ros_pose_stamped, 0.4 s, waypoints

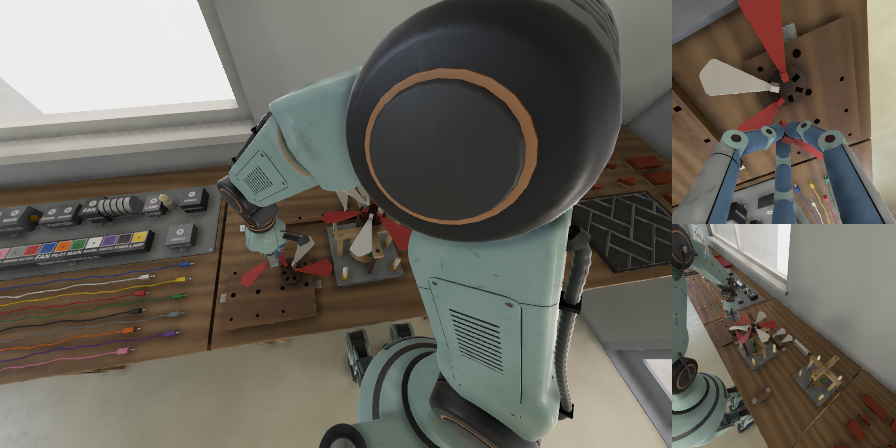R 294 328 119, -7 6 -100, -62 78 9, 4, tips 0 -9 145, 9 5 147, -9 4 147. Base. Camera 41 200 671, 51 -7 -86, -15 -99 0
pose: {position: {x: 0.2939, y: 0.3282, z: 0.1187}, orientation: {x: 0.329, y: -0.943, z: -0.040, w: 0.024}}
gripper: {position: 0.0036}
thumb: {thumb_x: 0.0000, thumb_y: -0.0085, thumb_z: 0.1454}
index: {index_x: 0.0095, index_y: 0.0048, index_z: 0.1467}
middle: {middle_x: -0.0093, middle_y: 0.0044, middle_z: 0.1465}
base: {forward: 0.0000, left: 0.0000, turn_left: 0.000}

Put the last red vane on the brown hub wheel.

pose: {position: {x: 0.2565, y: 0.3065, z: 0.1067}, orientation: {x: 0.470, y: -0.881, z: -0.048, w: 0.022}}
gripper: {position: 0.0000}
thumb: {thumb_x: 0.0000, thumb_y: -0.0031, thumb_z: 0.1424}
index: {index_x: -0.0043, index_y: 0.0015, index_z: 0.1397}
middle: {middle_x: 0.0034, middle_y: -0.0006, middle_z: 0.1395}
